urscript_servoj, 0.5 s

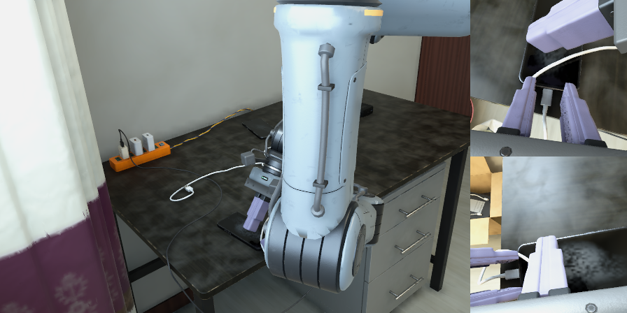R joints 11 48 -75 101 -8 -18 -152, 275 -97 791, 27 57 -78, 90 -43 0, 0. L joints 2 10 -94 78 51 -36 -153, 220 -86 771, 62 -29 -73, -42 -91 0, 30. Torso joints 572. Base. Camera -40 665 1380, 37 -81 -45, -92 -38 -7
servoj([0.1917, 0.8361, -1.3174, 1.7552, -0.1382, -0.3062, -2.6601]) # right
rq_move(255) # right
servoj([0.0289, 0.1729, -1.6429, 1.3580, 0.8948, -0.6292, -2.6784]) # left
rq_move(174) # left
set_torso([0.572])
set_base([0.000, 0.000, 0.0000])

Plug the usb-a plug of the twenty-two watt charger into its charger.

servoj([0.1678, 1.0312, -1.2969, 1.9892, -0.1385, -0.3439, -2.6202]) # right
rq_move(174) # right
servoj([0.1147, 0.1780, -1.6572, 1.5192, 0.9477, -0.7786, -2.7737]) # left
